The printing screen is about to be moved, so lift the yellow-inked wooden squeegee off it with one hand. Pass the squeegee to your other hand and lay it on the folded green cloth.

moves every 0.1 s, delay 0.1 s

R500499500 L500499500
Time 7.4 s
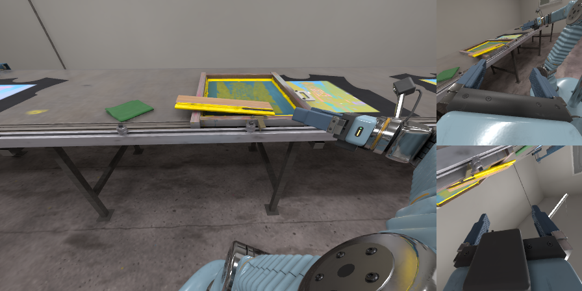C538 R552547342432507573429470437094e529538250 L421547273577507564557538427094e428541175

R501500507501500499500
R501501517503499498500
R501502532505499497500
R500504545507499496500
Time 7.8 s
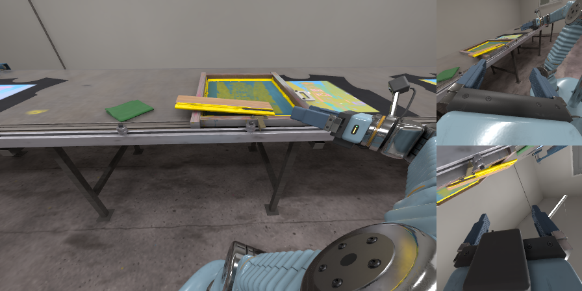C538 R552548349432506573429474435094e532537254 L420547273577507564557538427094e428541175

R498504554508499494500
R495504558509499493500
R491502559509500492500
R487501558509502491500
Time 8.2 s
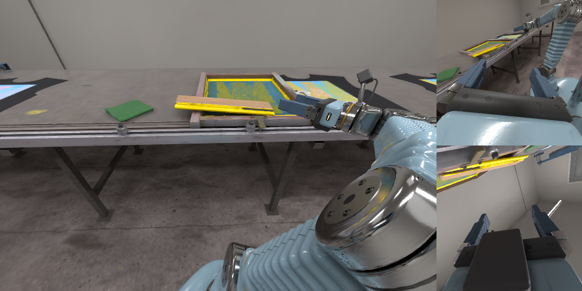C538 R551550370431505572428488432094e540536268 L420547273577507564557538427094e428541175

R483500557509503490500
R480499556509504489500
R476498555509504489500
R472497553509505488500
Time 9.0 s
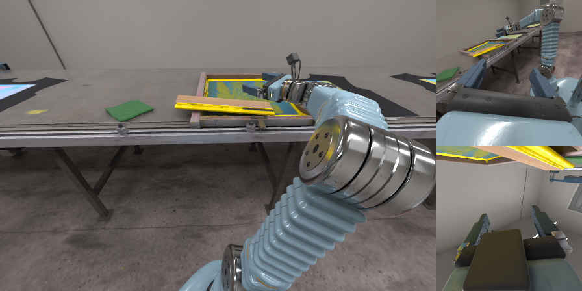C538 R530549412442508581423526442079e542536288 L420547273577507564557538427094e428541174

R458493541507510486500
R456492538507511485500
R454492534506512485500
R453492531506513485500
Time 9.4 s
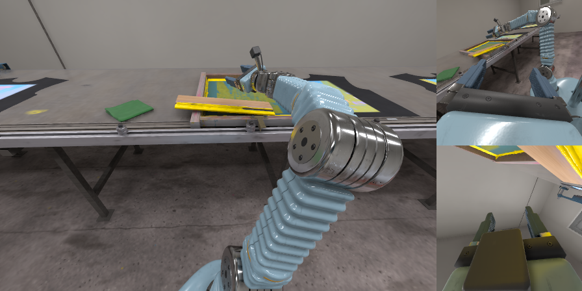C538 R513547428456511589423546456068e541536296 L420547273577507564557538427094e428541174

R453492527505514485500
R453493523505514485500
R454492519504515485500
R455493516503515486500
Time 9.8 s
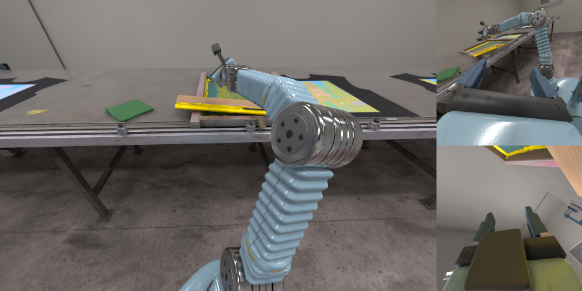C538 R495545438476512596428564474068e536538307 L420547273577507564557538427094e428541174

R456495512502516486500
R457496508502516486500
R459497504502516486500
R461499501501516487500
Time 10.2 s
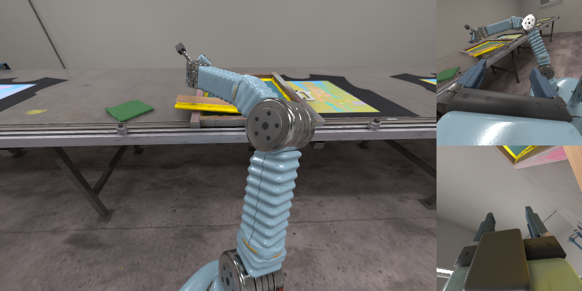C538 R478544442499513599438577489068e527543321 L421547272577507564557538427094e428541174

R464501497500517488500
R466503494498517488500
R469505490498517488500
R472507487497517488500
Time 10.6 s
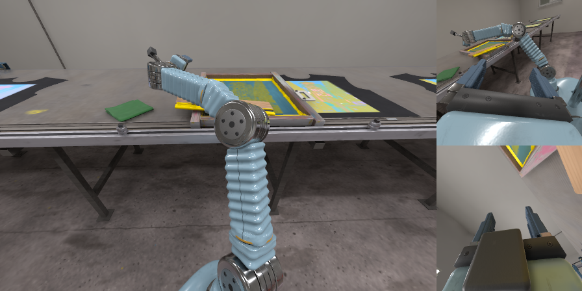C538 R464546441523513596450587500068e510550332 L421547272577507564557538427094e428541174

R475509483496517489500
R478511480495517490500
R481513477494517490500
R484515475493517490500
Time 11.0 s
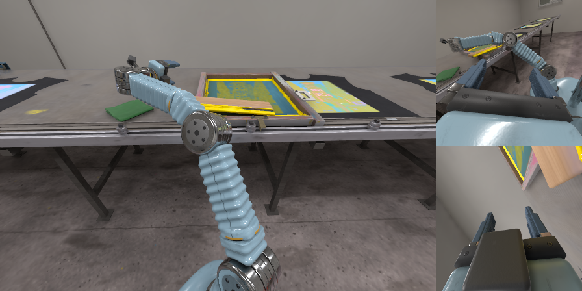C538 R454551433546515588464593503068e490559335 L421547272577507564557538427094e428541174

R488517471492517491500
R492519468491517492500
R496521466490517493500
R499523465489516493500
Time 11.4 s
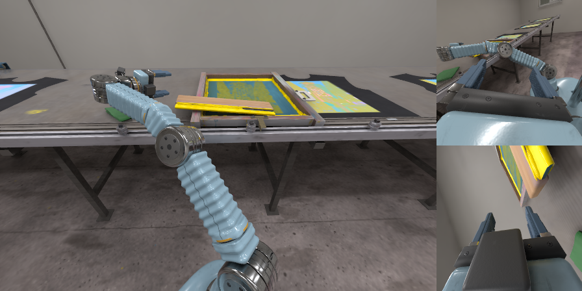C538 R450558422566518573475597498068e475568334 L421547272577507564557538427094e428541174

R501521468490514495500
R504517475492511496500
R504510484495507498500
R503504493
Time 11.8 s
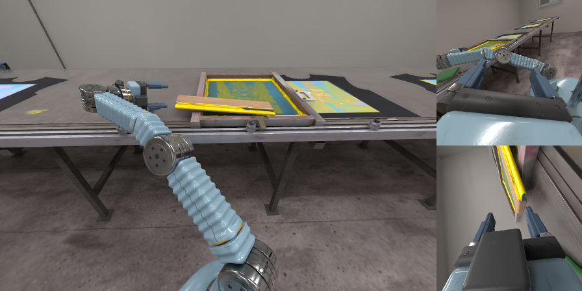C538 R450566411577521560480598491068e470571333 L421547272577507564557538427094e428541174

R502500498
hold
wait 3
R502498500
R503497500
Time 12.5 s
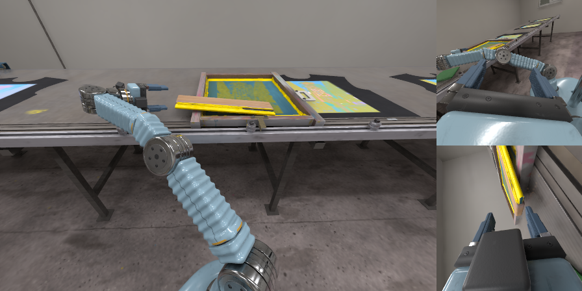C538 R450566411577522559480598491068e470571333 L421547272577507564557538427094e428541174

hold
hold
R501499499
hold
R502501499
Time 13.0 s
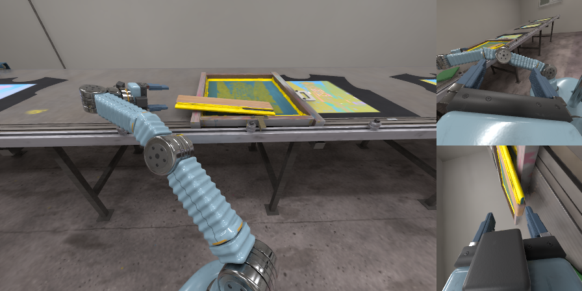C538 R451566411577522559480598491068e470571333 L421547272577507564557538427094e428541174

R504509500501500500500
R507516501
R512516505
R517512509e514491504
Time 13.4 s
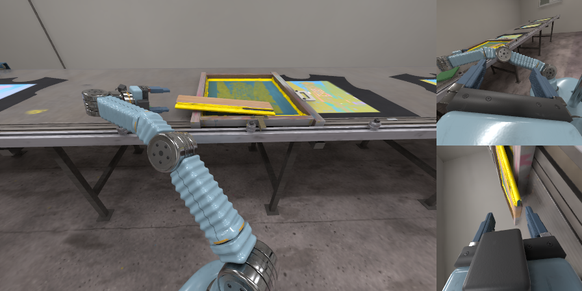C538 R452570411577521560480598492068e475568335 L421547272577507564557538427094e428541174

R519508512e512491501
R520506513
R519504513500500501500
R520504514
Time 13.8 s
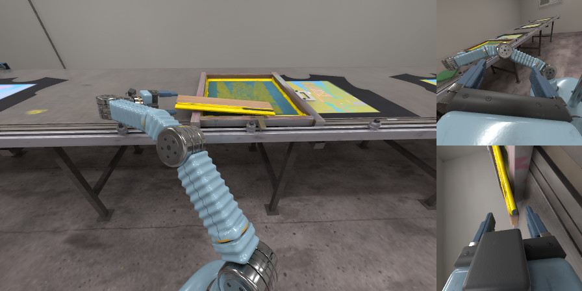C538 R458574415578521560480598492068e479566335 L421547272577507564557538427094e428541174

R520503514
R519504514
R518503513
R516502511
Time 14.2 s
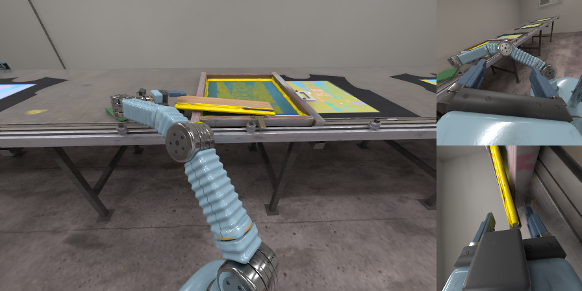C538 R467576422577521560480598492068e485564338 L421547272577507564557538427094e428541174

R510501506
R504500502
hold
R501498499500500500460
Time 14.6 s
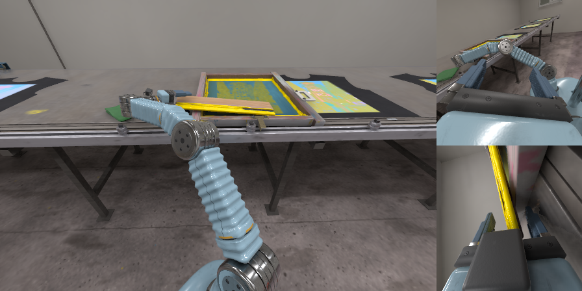C538 R470577424577521560480598492068e487564339 L421547272577507564557538427094e428541174

R501498499500500500460
R501498499500500500460
R501498500500500500460
R501498500500500500467
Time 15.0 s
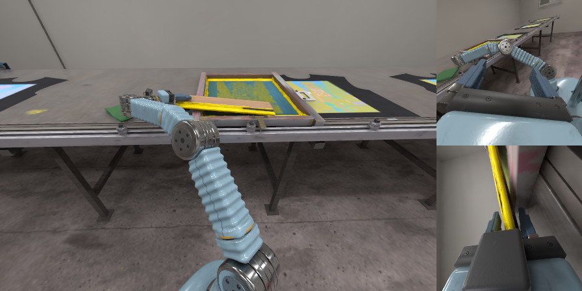C538 R470577424577521560480598492033e487564339 L421547272577507564557538427094e428541174

R501499499
R501499499500501502500
R501494499501501501500
R501489499502501498500
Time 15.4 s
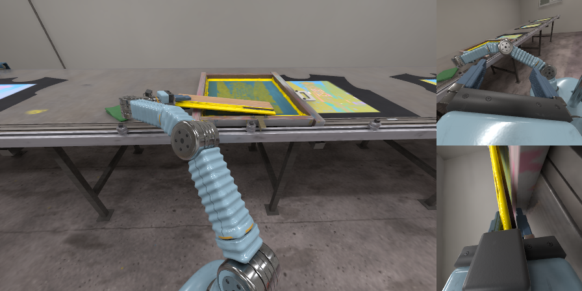C538 R470576424578518560483598493031e486564339 L421547272577507564557538427094e428541174

R501483499504501494500
R501480499505501491500
R501476499506501489500
R501475499506500487500
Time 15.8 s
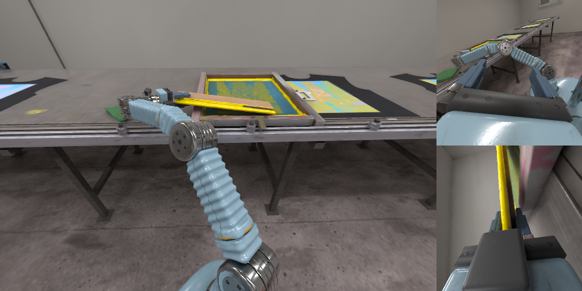C538 R470571424580509560491600498031e485564338 L421547272577507564557538427094e428541174

R501477499505500488500
R500483499504501490500
hold
R500495499
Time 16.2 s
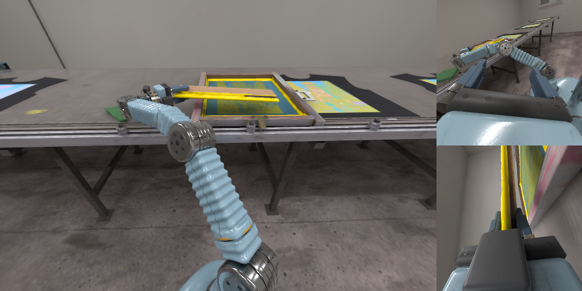C538 R470564424581496559502600503031e483565337 L421547272577507564557538427094e428541174

R501496499501499496500
R501496499501499494500
R501496499501500494500
hold
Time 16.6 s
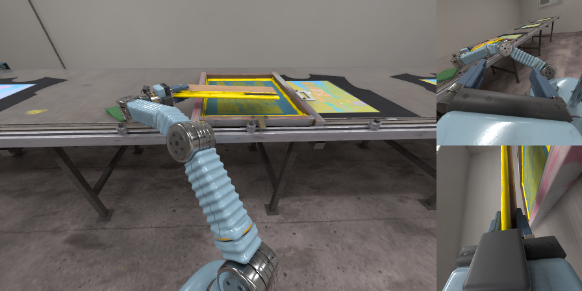C538 R470564424580494560504600504031e484564337 L421547272577507564557538427094e428541174

hold
R500497499501500496500
R500497500501499495500
R500497503501496496500
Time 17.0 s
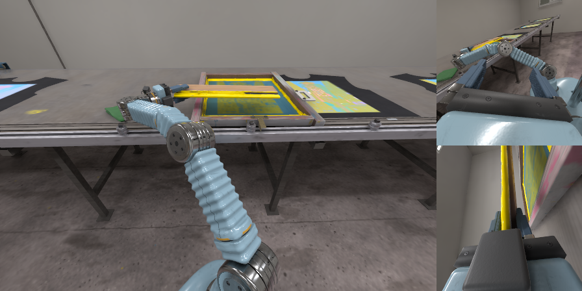C538 R470564424580494559505600504031e484564337 L421547272577507564557538427094e428541174

R499496508500491496500
R497496512499487497500
R495496514499483496500
R494497514499481497500
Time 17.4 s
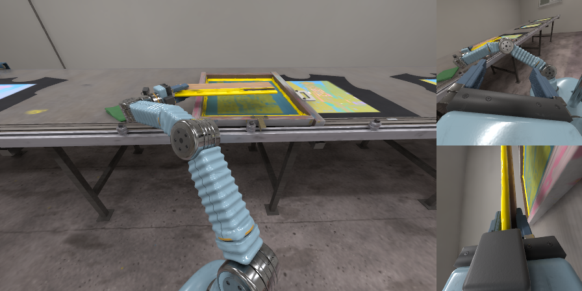C538 R469564428571494570505600503031e490559336 L421547272577507564557538427094e428541174

R493497513500481497500
R491497510500481497500
R489497508500481497500
R488496505501480497500
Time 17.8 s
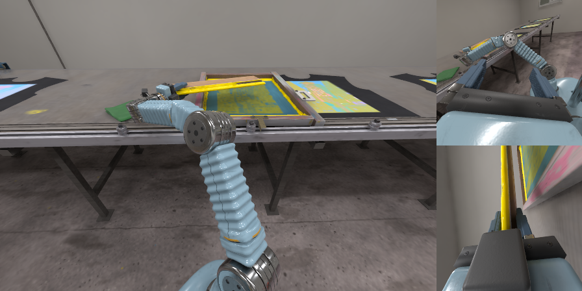C538 R465564433549496587504600502031e500553332 L421547272577507564557538427094e428541174

R487496503501480498500
R486496500502480498500
R485496498502481498500
R483496496503481498500
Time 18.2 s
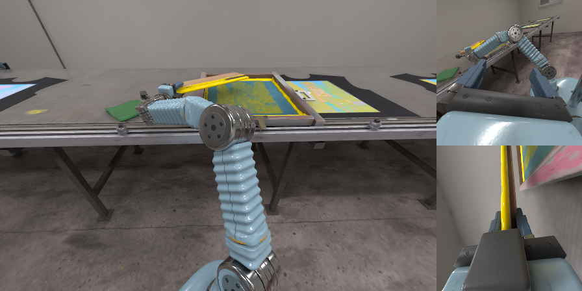C538 R460564435522498598502600501031e510548328 L421547272577507564557538427094e428541174

R483496494503481498500
R482496491503481499500
R482495488503480499500
R481495487504480499500
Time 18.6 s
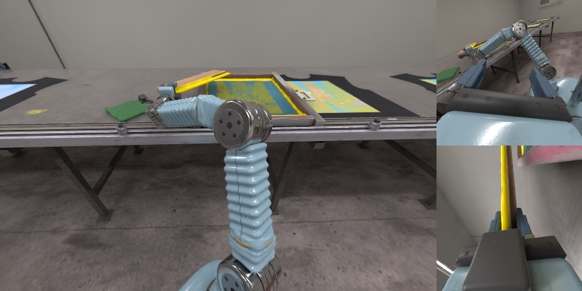C538 R452564432494498600501600502031e517544324 L421547272577507564557538427094e428541174

R481495485505480500500
R480495483505481500500
R481495480504481500500
R481494479504481500500
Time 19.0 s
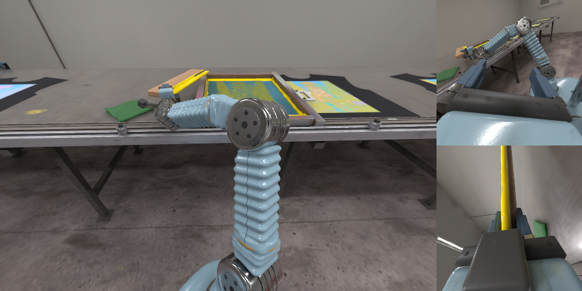C538 R444564426466497594500600503031e523542320 L421547272577507564557538427094e428541174

R481495477505481500500
R481495475505481500500
R482495474505480501500
R483494472505480501500
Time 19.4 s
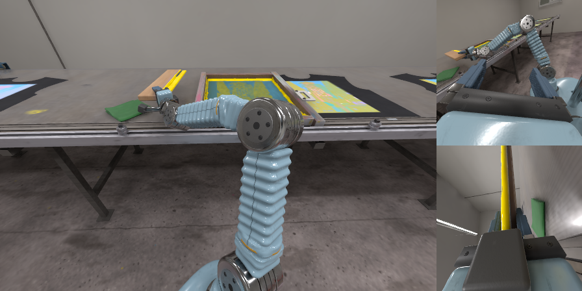C538 R437564417441497581499600504031e527541317 L421547272577507564557538427094e428541174

R483494471506480501500
R484494469506481501500
R484494468506480502500
R485494467505480502500
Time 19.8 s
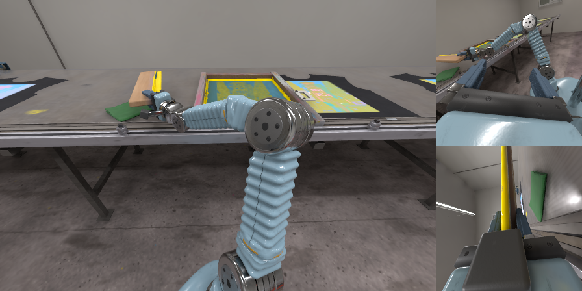C538 R430564406421496562498600505031e530541316 L421547272577507564557538427094e428541174

R487494466505480502500
R489494465505480502500
R490493463505479503500
R492494463504479503500
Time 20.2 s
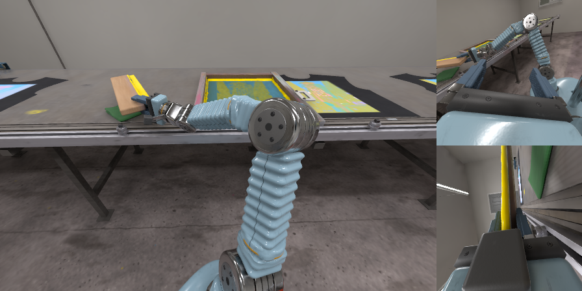C538 R425564394409496540498600506031e531541315 L421547272577507564557538427094e428541174

R493494462504479503500
R495494462504479502500
R497494462504479503500
R500494462503479503500
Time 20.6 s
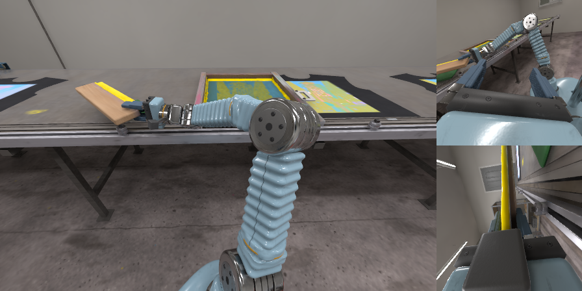C538 R422564378400498509498600506031e531541316 L421547272577507564557538427094e428541174

R502494462502479503500
R504494462501479503500
R506494463501480504500
R509495463501480504500
